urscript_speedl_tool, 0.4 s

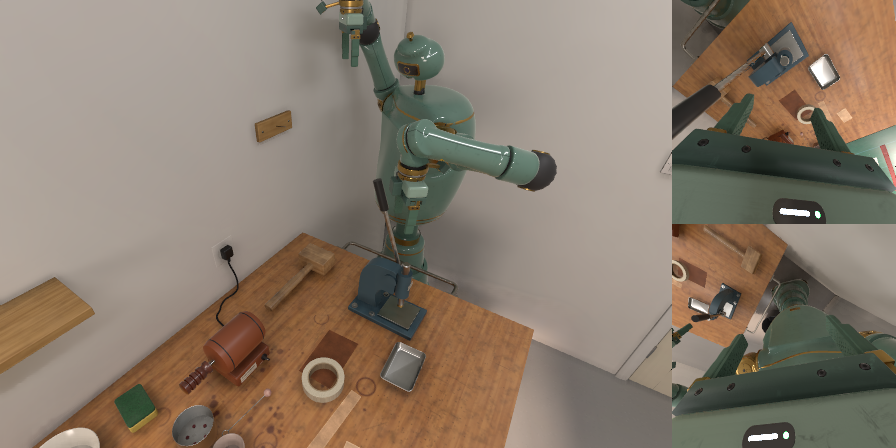R 43 207 1174, 0 100 0, -20 0 98, 110. L 171 499 734, -4 100 1, 14 1 -99, 80. Camera 889, 0 58 82, 100 0 0

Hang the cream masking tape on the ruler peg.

speedl(in_tool([0.000, 0.000, 0.000, 0.00, 0.00, 0.00]), a=5) # right
rq_move(0) # right
speedl(in_tool([-0.089, 0.095, 0.200, 0.06, -0.19, 0.32]), a=5) # left
rq_move(90) # left
